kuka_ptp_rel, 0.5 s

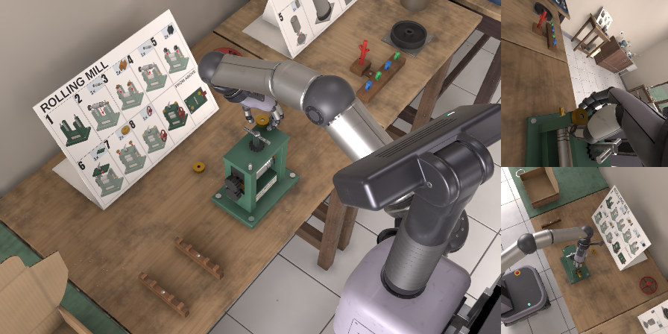R joints 127 2 -2 62 -24 -93 142, 522 -255 191, 0 0 -100, -77 -64 0, 32, tips 15 18 104, 18 63 106, 3 63 105, -10 57 102. Torso joints 732. Base. Camera -21 465 1241, 37 -46 -81, -78 -62 0

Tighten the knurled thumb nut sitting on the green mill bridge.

PTP_REL {A1 17.83, A2 2.23, A3 2.75, A4 32.22, A5 -27.68, A6 38.30, A7 -27.01}
GRIP(33.8)
SET_thumb({thumb_x -1.1, thumb_y -0.8, thumb_z 0.0})
SET_index({index_x -1.0, index_y 0.2, index_z 0.1})
SET_ring({ring_x 0.0, ring_y 5.6, ring_z 0.0})
SET_torso({t1 -0.8})
